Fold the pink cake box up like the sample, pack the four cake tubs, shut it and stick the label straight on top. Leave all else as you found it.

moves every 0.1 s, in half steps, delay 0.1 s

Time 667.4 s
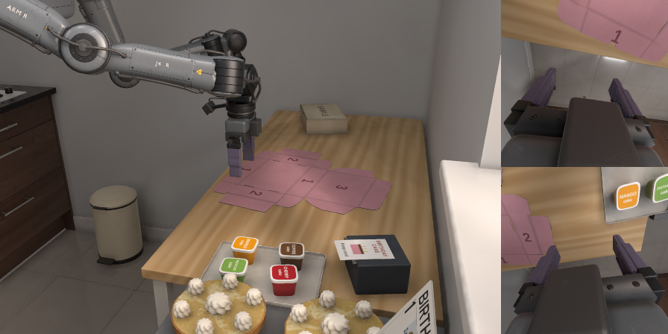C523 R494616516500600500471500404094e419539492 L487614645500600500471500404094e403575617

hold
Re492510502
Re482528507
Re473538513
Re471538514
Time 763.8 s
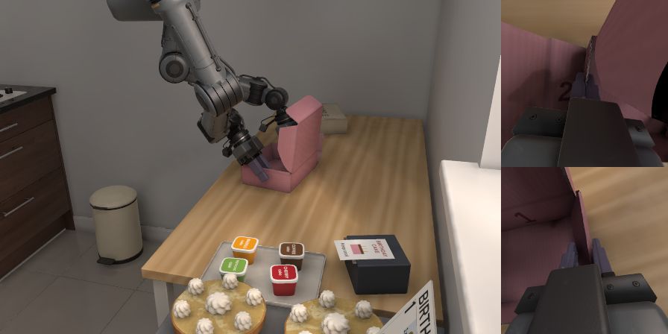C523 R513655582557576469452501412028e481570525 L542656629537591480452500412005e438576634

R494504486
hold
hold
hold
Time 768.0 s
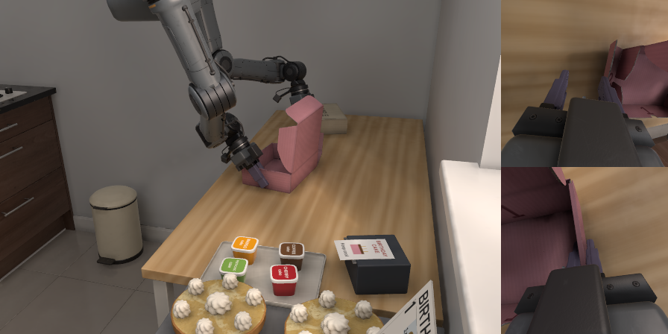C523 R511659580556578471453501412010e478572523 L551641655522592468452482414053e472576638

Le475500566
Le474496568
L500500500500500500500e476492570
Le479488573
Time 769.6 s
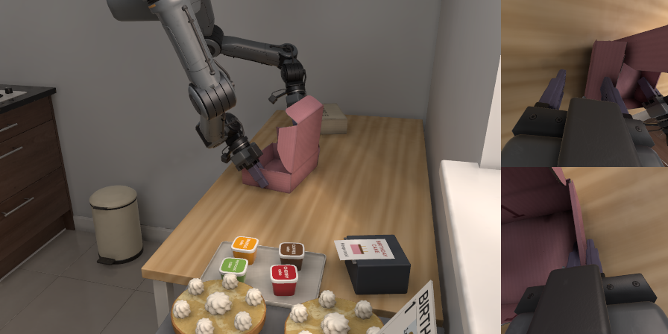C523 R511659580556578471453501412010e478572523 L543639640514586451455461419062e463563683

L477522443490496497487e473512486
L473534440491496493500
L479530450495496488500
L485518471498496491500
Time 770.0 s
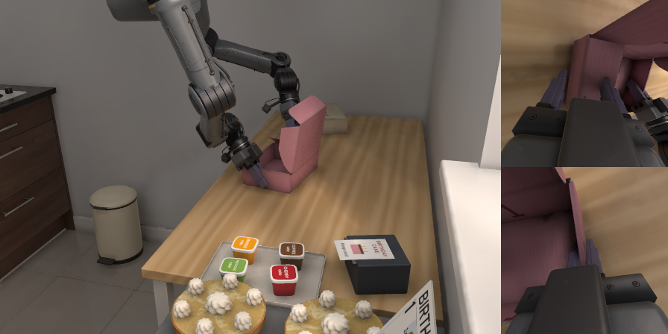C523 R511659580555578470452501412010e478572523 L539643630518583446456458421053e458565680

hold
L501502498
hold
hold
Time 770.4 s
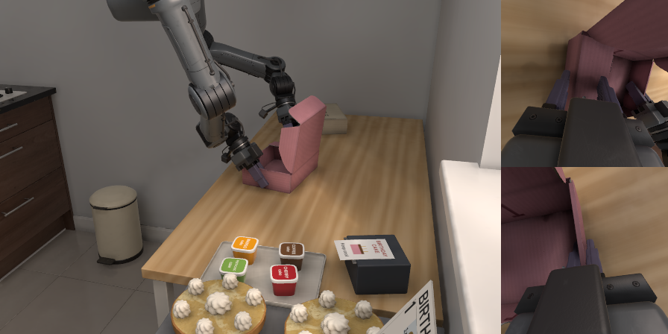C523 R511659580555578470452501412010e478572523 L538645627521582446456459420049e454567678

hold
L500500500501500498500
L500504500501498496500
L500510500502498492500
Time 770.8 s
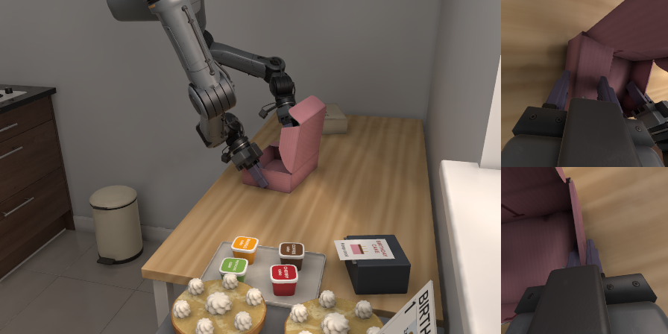C523 R511659580555578470452501412010e478572523 L538645627522582447456460420049e453567678

L499512502505498491494
L499512504510496488500
L501512504513496485490
L499512502513498483500
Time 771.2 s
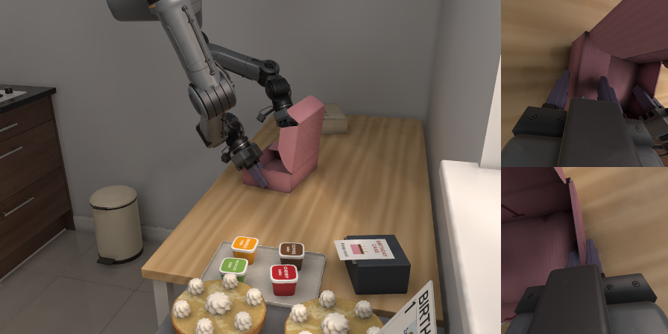C523 R512659581555578471452501412010e478572523 L538647627529582451455467417049e449567677

L500512500514498481487
L499512502516498482500
L499510502515498484484
L501510504513498485500
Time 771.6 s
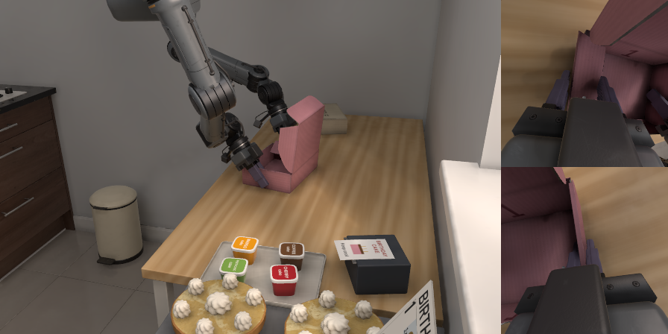C523 R512659581555578471452501412010e478572523 L538649627541582460452482414047e442567675

L498514506512498487500
L499510502509500490500
L500506500504500495500
hold
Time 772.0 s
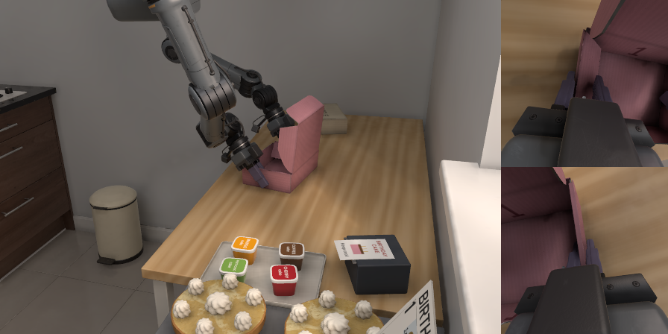C523 R512659581555578471453501412010e478572523 L538651628548581466451493413033e437567674

hold
L502508501505500491497
L504518501507500481500
L502524501502500484500
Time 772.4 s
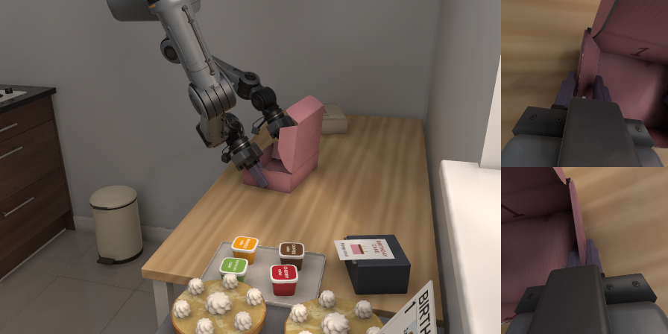C523 R512659581555578471452501412010e478572523 L538653628552579468451497413033e436567673

L502524501499498489496
L505514506
L505504512
hold
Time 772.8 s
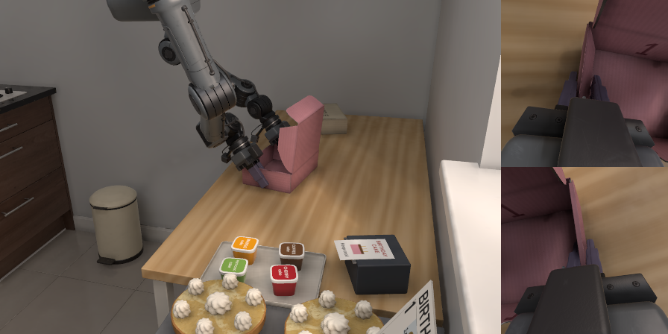C523 R512659581555578471453501412010e478572523 L539657628557575468452500412027e435568671

hold
hold
L503498505500500500473
hold
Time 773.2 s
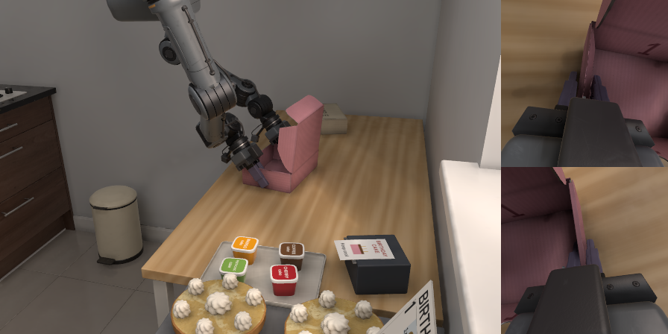C523 R512659581556578471453501412010e478572523 L539657629557576468452499412027e435567671

hold
L503500503
hold
hold
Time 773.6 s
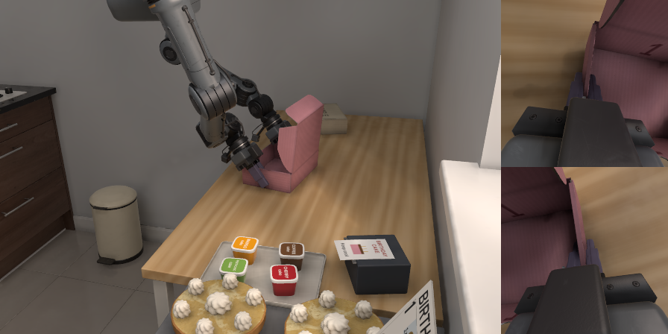C523 R512659581555578471452501412010e478572523 L540657630557576468452500412010e436567671

hold
hold
hold
hold
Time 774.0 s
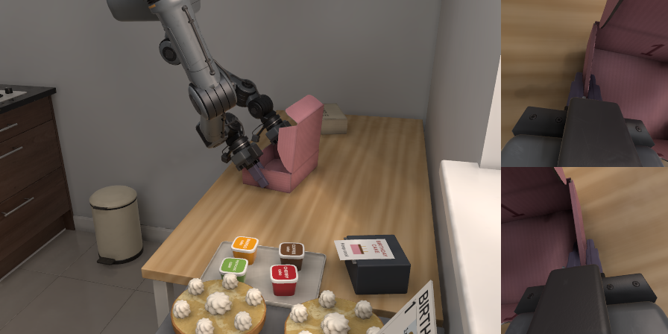C523 R512659581556578471452501412010e478572523 L540657630558575469452501412009e436568671

L495498496
hold
L495500496498502501500
hold
hold
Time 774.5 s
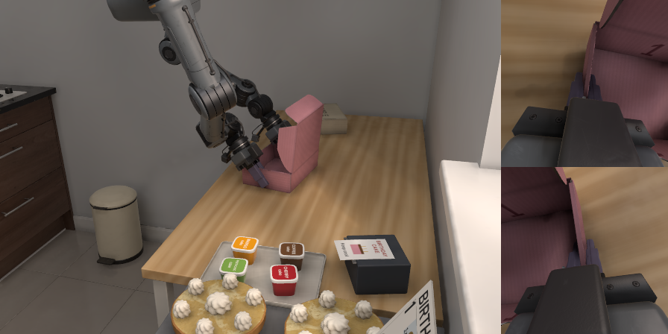C523 R512659581556578471452501412010e478572523 L540656630558575470452501412009e435567671

L495506496496502499508
L495510496
L495512496
L495516494
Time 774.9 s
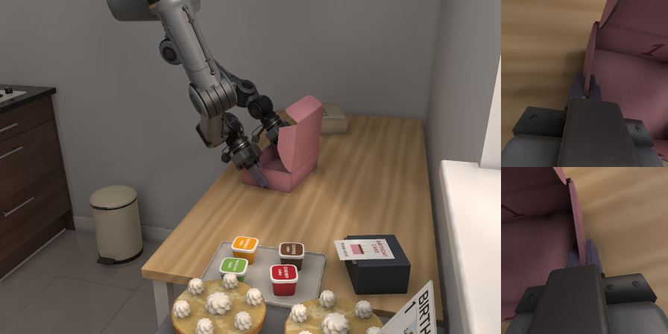C523 R512659581556578470452501412010e478572524 L540657630558575469452500412009e436568671

L495520494
L493524496498502499508
L493524496
L493522496498502499508
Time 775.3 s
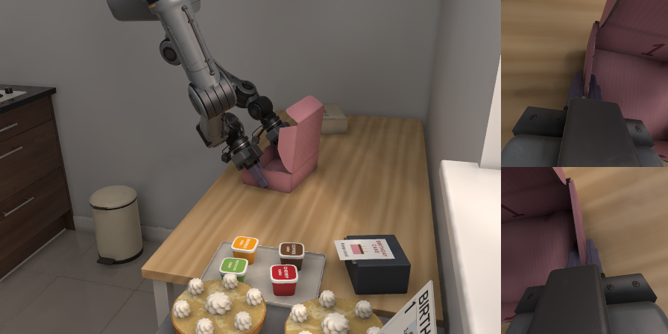C523 R512659581555578471452501412010e477572523 L540658630558575469452500412011e436568671

L493522494
hold
hold
hold
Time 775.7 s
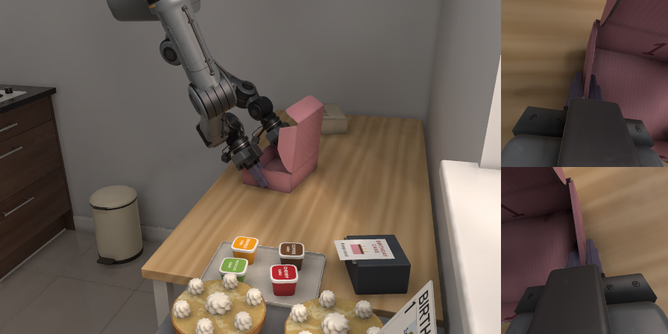C523 R512659581555578471452501412010e477572523 L540658630558575469453500412011e436568670

L495520496497502495500
L495522496495502494500
hold
hold
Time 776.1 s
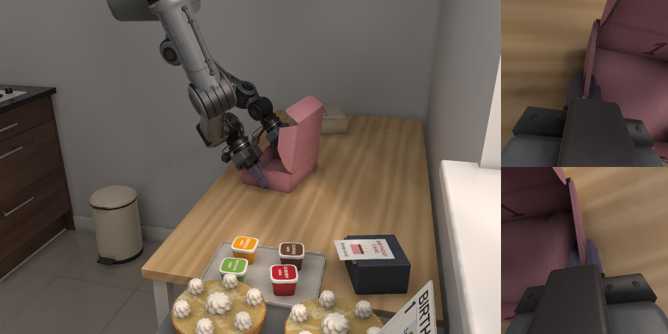C523 R512659581555578471452501412010e477572523 L540658630558575469453500412011e436568670

L495522496
hold
hold
E492504
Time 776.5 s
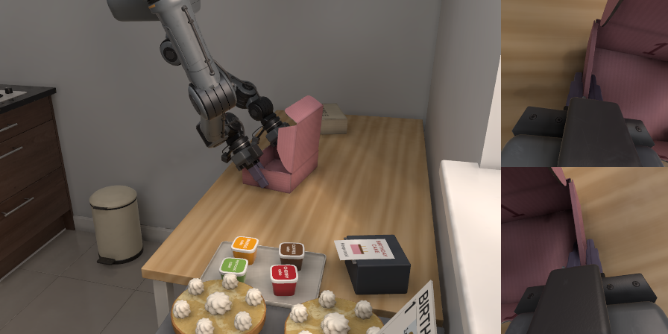C523 R512659581555578471452501412010e477572523 L540658630558575469452500412011e436568670

R501502498499500496500 E469515
E440529
L495522497496502493500 E421538
E422538
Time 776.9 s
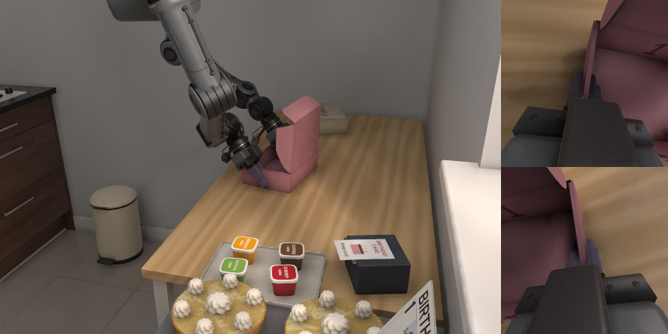C523 R512659581555578471452501412010e477572523 L540658630558576469452500412011e436568670

E444527
hold
hold
hold
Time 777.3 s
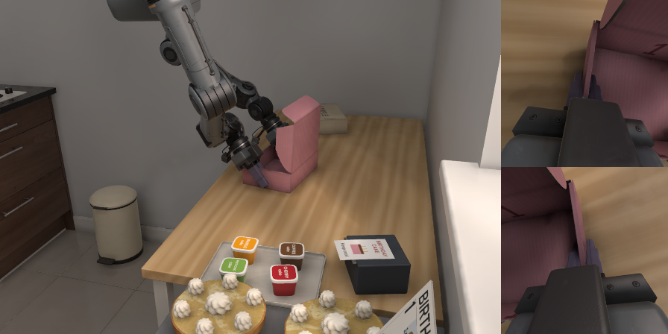C523 R512659581555578471452501412010e477572523 L540658630558575469452501412011e436568670

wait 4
R502504496 L497522494
R503504494 L501522490 B498501502
R507504491500502496500 L506522485495504493500 B496501504
R511504489 L510522483 B495502505
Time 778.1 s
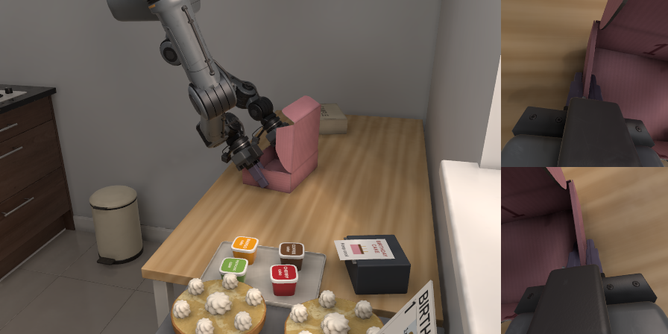C523 R512659581555578471452501412010e477572523 L540658630558575469452501412011e436568670

R512504485500504496500 L514522480495506494500 B494502507
R516502482 L518522476495506494500 B492503509
R520502480498504496500 L521522472495506494500 B491503510
R522504478498506496500 L525522469495506492500 B490504511
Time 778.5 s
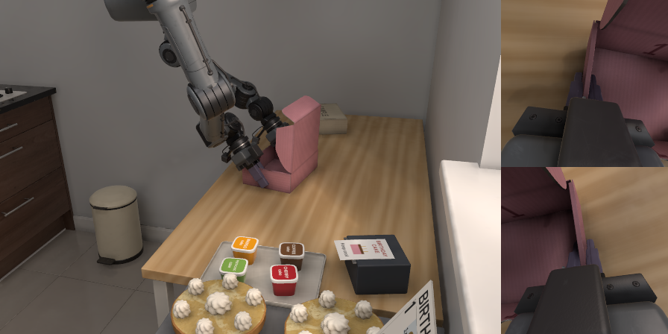C523 R512659581555578471452501412010e476572523 L540658630558576469452500412011e435570670

R524504474500506496500 L527522468495508492500 B489504512
R526502472500506496500 L531522465496508494500 B488504513
R528502470498506496500 L533522462496508494500 B487504514
R530504468498506496500 L536522460496508494500 B486505515
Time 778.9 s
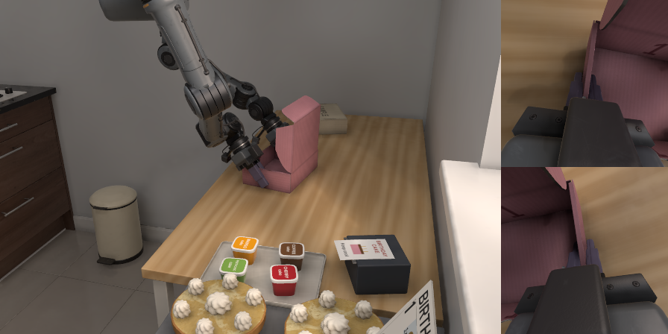C523 R512659581555578471452501412010e475572523 L540659630558576469452501412011e434572669

R530504467500508496500 L538520456496508494500 B485505516
R533504467500508496500 L539520457494510494500 B485505517
R531504465498508496500e512496486 L539520455494510494500 B485505517
R532504466498508496500 L540520456496508492500 B485505516
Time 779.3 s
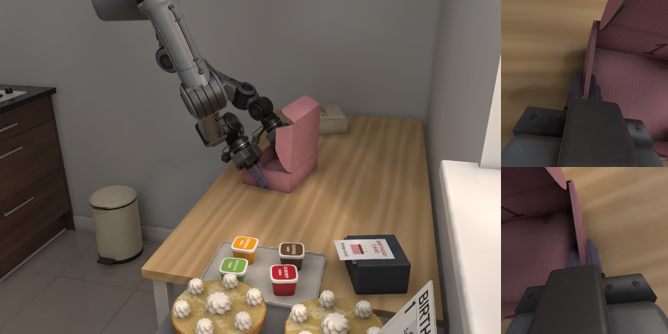C523 R512659581555579471452501412010e472572523 L540659630558576469452500412011e432574668

R532504466498508496500 L540520456496508492500 B484506516
R533504465498508496500 L541520455494508494500 B485506517
R531504465498508496500 L539520457494510494500 B485505517
R531504467498506496500 L538520460496508494500 B486505516
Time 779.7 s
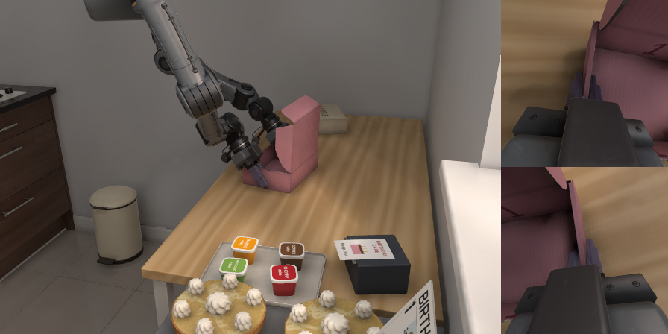C523 R512659581555578471452500412010e470571523 L540659630558575469452500412011e431575666

R530504470498506496500 L534520460496508494500 B486505515
R528504472498506496500 L533520462494508494500 B487504514
R526504474498506496500 L531520464494508494500 B488504513
R522504474498506496500 L527520466 B489504512
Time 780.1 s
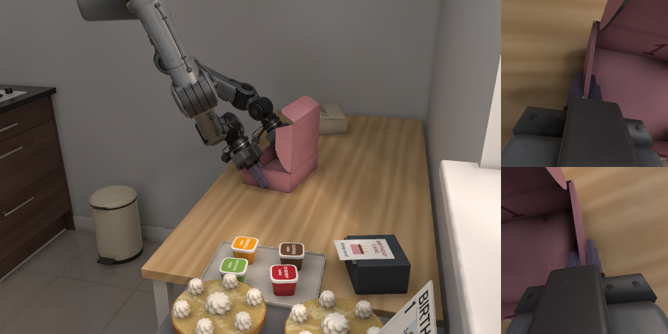C523 R512659581555578471452501412010e467571524 L540659630558575469452500412011e431575664

R521504476 L525520470497506494500 B490504511
R518504480498504496500 L521520472497506494500 B491503509
R516504482498504496500 L517520476 B492502508
R512504483 L513520479495504495500 B494502507
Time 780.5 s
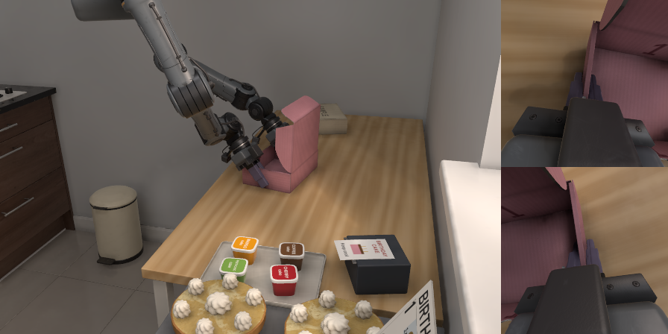C523 R512659581555578471452501412010e464571524 L540659630558575469452501412011e431573661

R510504487499502496500 L508522483495504495500 B496502505
R505504491 L504522486 B497501503
R505504493 L501522490
hold
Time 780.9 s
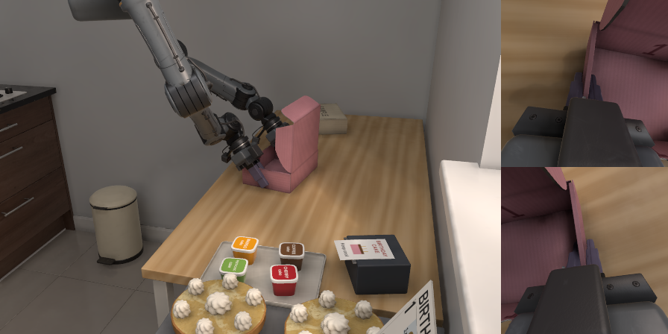C523 R512659581555578471452501412010e463571524 L540659630558575469452500412011e432573661

hold
R500498498500500502500 L503490496502500502500
R500498498501500504518 L505480495503500507517
R502498500 L508482497502500502500
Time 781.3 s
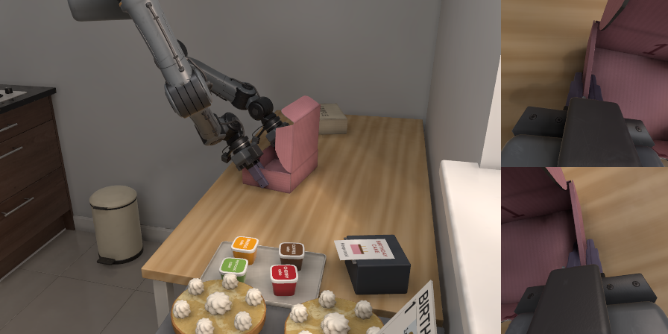C523 R512659580555578470452500412010e463571524 L540658629557576469452500412011e432573661

hold
hold
hold
hold
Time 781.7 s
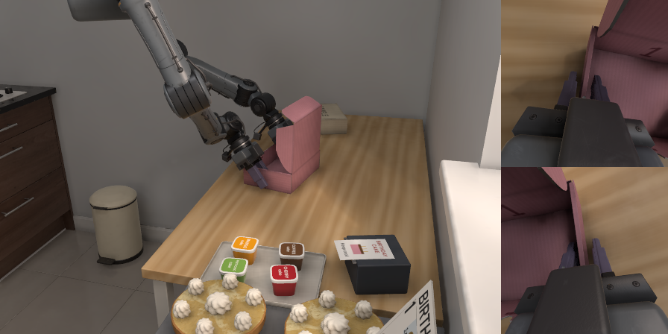C523 R512659580554579471452501412028e463571523 L541656629556577470452501412028e432573661

R500496502 L500498502
R498476502 L498480502
R498452502 L498456502
R494430503 L494430503
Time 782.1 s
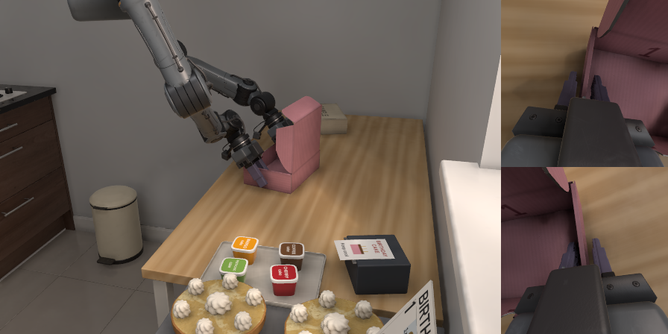C523 R512656581554579471452500412028e464570522 L541654629556577470452501412028e431573662

R483416506 L486416510
R467422491 L491424535
R454440467 L504438557
R450458436 L526456576
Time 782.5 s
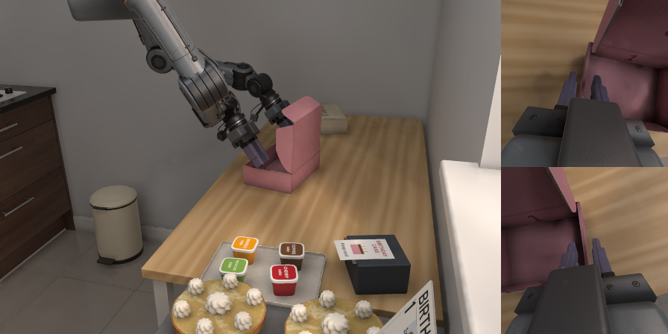C523 R507639581554580472453501412028e475564516 L538637633556577470452501412028e424574667

R451474414498500500540 L539472582502500502497
R468490400499498504540 L526484560505500509500
R483500393501494508540 L503492535508500515500
R485504389503492508540 L491496519510500518500
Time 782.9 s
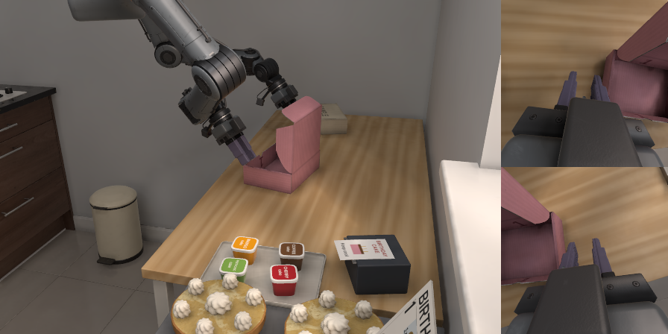C523 R498633564553580472453500411034e483554503 L544630649554579471452501412027e430570674

R487502393503492508536 L491494519510500518497
R490502396503492508500 L491492523509500519500
R490504396503492508500e394468380 L491492523509500519497
R490504398503492506500 L491494519510500518500
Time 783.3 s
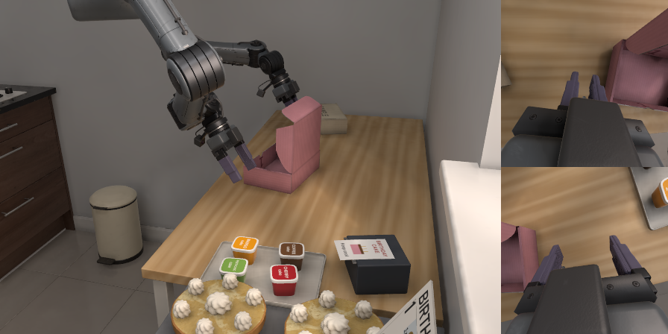C523 R495633537548585478460499408084e464546470 L542628654541589478452501412019e437567675

R492502400503492506500 L494494517510500518497
R492500398503492506500 L493492519510500518500
R493500394503492506500 L493492521510500518497
R491500394503492508500 L491492521509500519500
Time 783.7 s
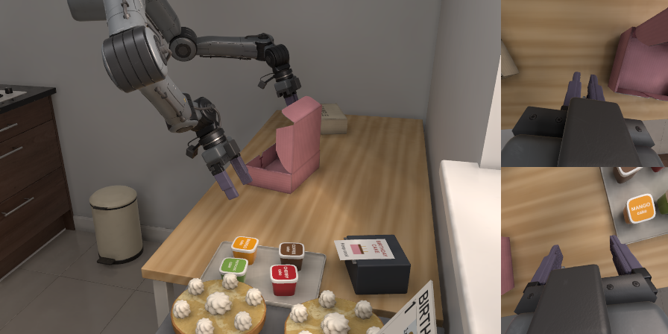C523 R493633518546587482465499406084e449536456 L540627658531594484452501412016e442565674

R489502395503492508500 L491492521509500520497
R489502393503492508500 L493492521510500518500
R488504397505494509500 L491492519510500516497
R494516430503496506500 L494494511507500511500
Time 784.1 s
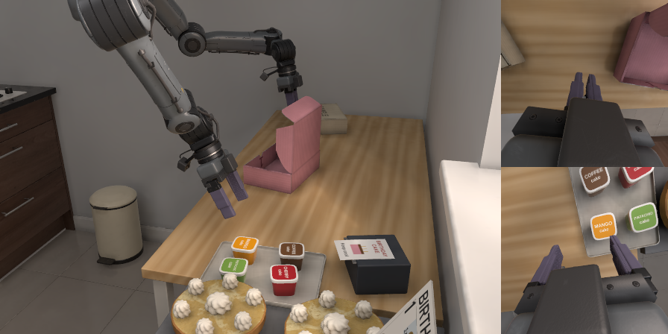C523 R491634494541590486471499404084e447516446 L539625662517598491452500412009e450561673

R498532473 L499498504501500504497
R498530500 L499500504
hold
hold
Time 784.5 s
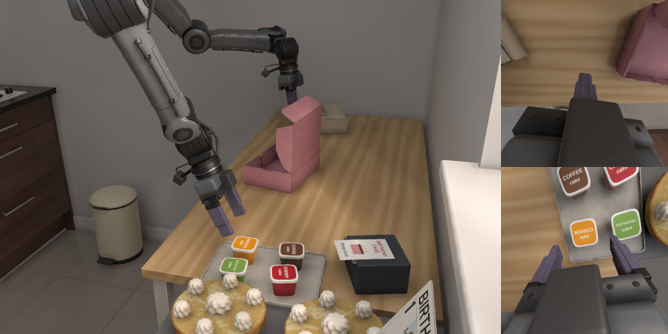C523 R490639485539591489473500404084e447513446 L538624664513599493452500412000e453559673

hold
hold
hold
hold
R502500502 L502502502
